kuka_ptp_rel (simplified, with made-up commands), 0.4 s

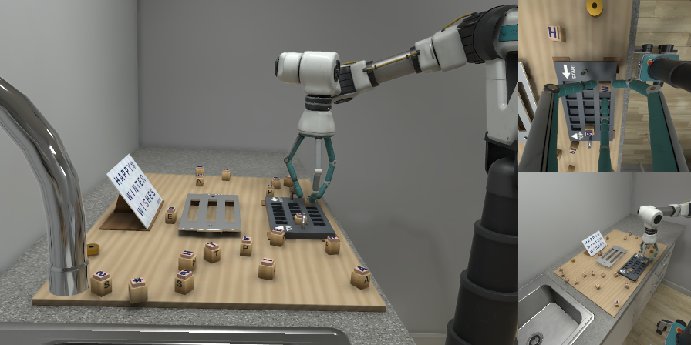R joints 64 31 -70 102 -111 100 94, 456 -49 52, 0 -1 -100, -87 49 0, 36, tips 0 -25 200, 21 12 200, -21 12 200. Torso joints 462. Base. Camera 636 959 360, -5 -97 -25, -100 4 5

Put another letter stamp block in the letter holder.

PTP_REL {A1 2.41, A2 -0.23, A3 0.68, A4 0.58, A5 2.41, A6 1.92, A7 0.94}
GRIP(36.8)
